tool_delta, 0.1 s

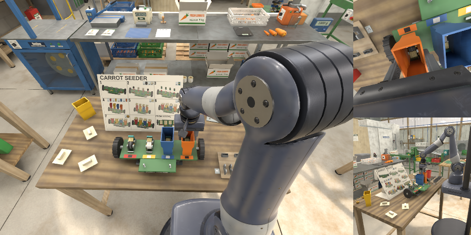R 47 565 373, 0 100 -1, -100 0 2, 51. Base. Camera 716, 0 76 65, 100 0 0

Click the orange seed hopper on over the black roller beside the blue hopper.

R500499511500500500490 B500500500
